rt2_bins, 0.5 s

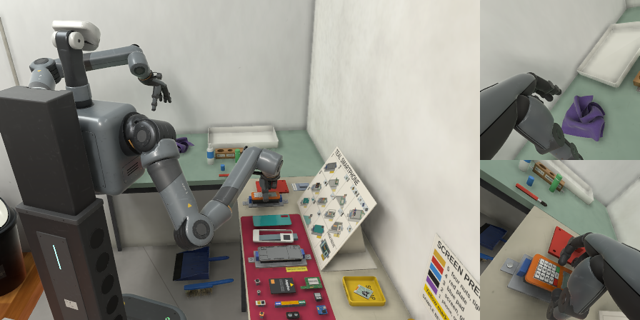R 375 -466 33, 0 1 -100, 98 22 0, 24, tips 16 19 108, 26 73 109, 6 45 64, -13 42 58. L 600 79 268, 0 0 -100, -100 0 0, 96, tips 17 13 122, 29 -106 123, 6 -107 125, -18 -107 121. Base. Camera -794 -786 792, 84 30 -45, 33 -94 -2

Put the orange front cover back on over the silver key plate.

0 128 128 133 128 128 128 192 125 109 134 130 145 136 128 128 128 128 128 128 128 128 128 128 128 128 0 128 128 128 128 128 128 128 128 128 128 128 128 128 128 128
